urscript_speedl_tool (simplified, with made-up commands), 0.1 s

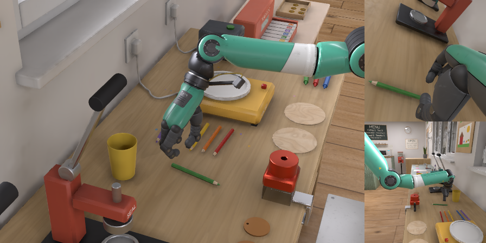R 16 828 1122, 1 100 2, -69 2 -72, 14, tips 24 34 133, 26 82 135, 9 54 93. Camera 887, 1 55 84, 100 -2 0

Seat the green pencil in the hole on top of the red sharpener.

speedl(in_tool([-0.008, 0.000, 0.047, -0.04, -0.01, -0.42]), a=5)
rq_move(226)
set_thumb([0.000, 0.000, 0.000])
set_index([0.000, 0.000, 0.000])
set_middle([0.000, 0.000, 0.000])
